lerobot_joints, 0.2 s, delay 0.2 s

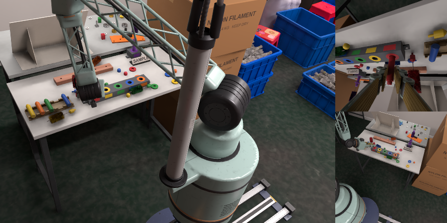R joints -29 60 132 -132 61 11, 745 139 862, 73 -34 -59, 43 90 1, 20. Torso joints 220. Base. Camera -435 635 1858, 56 -49 -67, -57 -81 11
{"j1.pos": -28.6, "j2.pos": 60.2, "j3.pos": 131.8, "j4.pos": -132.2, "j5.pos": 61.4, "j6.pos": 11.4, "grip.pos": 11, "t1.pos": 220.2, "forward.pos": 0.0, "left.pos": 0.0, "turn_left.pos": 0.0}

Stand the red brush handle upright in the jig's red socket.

{"j1.pos": -28.6, "j2.pos": 63.3, "j3.pos": 130.7, "j4.pos": -133.3, "j5.pos": 62.9, "j6.pos": 13.5, "grip.pos": 8, "t1.pos": 220.3, "forward.pos": 0.1, "left.pos": 0.0, "turn_left.pos": 0.0}
